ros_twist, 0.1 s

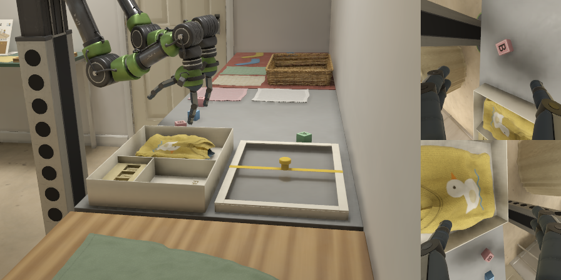R 452 -367 166, -55 4 -84, -83 6 55, 126, tips 0 -74 146, 12 73 146, -12 73 147. L 469 -150 168, -55 4 -84, 83 -6 -55, 126, tips 0 75 145, 12 -73 147, -12 -73 146. Base. Camera 785 -1829 560, -14 94 -32, 99 13 -3

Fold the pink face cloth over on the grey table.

right_twist: {linear: {x: 0.000, y: 0.000, z: 0.000}, angular: {x: 0.00, y: 0.00, z: 0.00}}
right_gripper: {position: 0.126}
right_thumb: {thumb_x: 0.000, thumb_y: 0.000, thumb_z: 0.000}
right_index: {index_x: 0.000, index_y: 0.000, index_z: 0.000}
right_middle: {middle_x: 0.000, middle_y: 0.000, middle_z: 0.000}
left_twist: {linear: {x: 0.000, y: 0.000, z: 0.000}, angular: {x: 0.00, y: 0.00, z: 0.00}}
left_gripper: {position: 0.126}
left_thumb: {thumb_x: 0.000, thumb_y: 0.000, thumb_z: 0.000}
left_index: {index_x: 0.000, index_y: 0.000, index_z: 0.000}
left_middle: {middle_x: 0.000, middle_y: 0.000, middle_z: 0.000}
cmd_vel: {linear: {x: 0.022, y: 0.288}, angular: {z: -0.04}}
